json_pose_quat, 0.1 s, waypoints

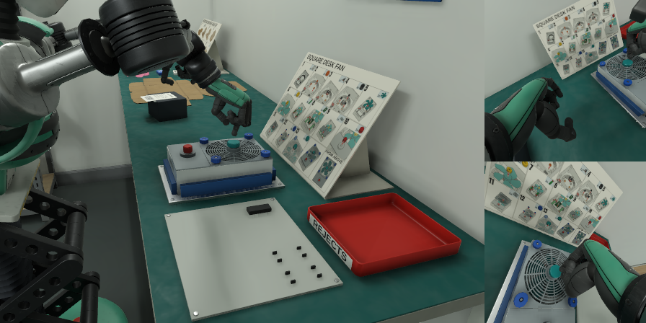R 541 -30 118, 0 1 -100, 96 -29 -1, 0, tips 22 45 81, 17 48 125, 6 44 75, -10 40 67, -22 39 60. L 465 244 170, -3 -30 -95, -100 10 0, 31, tips 16 -15 107, 16 -78 107, 6 -43 74, -10 -40 66, -22 -39 59. Base. Camera 288 -856 433, 29 86 -42, 95 -31 2
{"right": {"position": [0.541, -0.030, 0.118], "rotation": [0.004, -0.803, -0.596, -0.001], "gripper": 0.000, "thumb": [0.022, 0.045, 0.081], "index": [0.017, 0.048, 0.125], "middle": [0.006, 0.044, 0.075], "ring": [-0.010, 0.040, 0.067], "little": [-0.022, 0.039, 0.060]}, "left": {"position": [0.465, 0.244, 0.170], "rotation": [0.115, 0.665, -0.731, 0.103], "gripper": 0.031, "thumb": [0.016, -0.015, 0.107], "index": [0.016, -0.078, 0.107], "middle": [0.006, -0.043, 0.074], "ring": [-0.010, -0.040, 0.066], "little": [-0.022, -0.039, 0.059]}, "base": [0.000, 0.000, 0.000]}

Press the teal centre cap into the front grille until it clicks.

{"right": {"position": [0.537, -0.029, 0.110], "rotation": [0.005, -0.805, -0.593, -0.001], "thumb": [0.021, 0.044, 0.080], "middle": [0.006, 0.043, 0.075], "ring": [-0.010, 0.040, 0.066], "little": [-0.022, 0.039, 0.061]}, "left": {"position": [0.466, 0.244, 0.170], "gripper": 0.030, "thumb": [0.015, -0.015, 0.107], "ring": [-0.010, -0.040, 0.065], "little": [-0.021, -0.040, 0.059]}}
